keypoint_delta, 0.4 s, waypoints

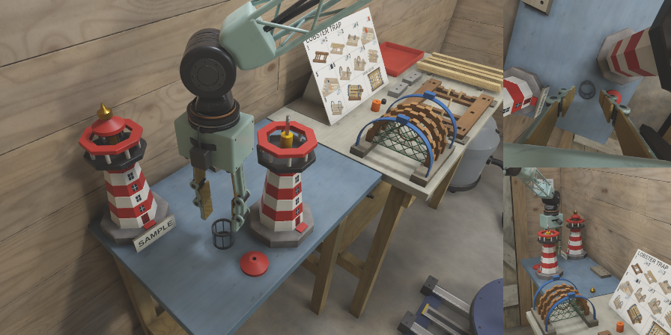R -64 571 530, 0 100 0, 89 0 -45, 65. Camera 664, 0 64 77, 100 0 0

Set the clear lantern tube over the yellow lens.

R500528500
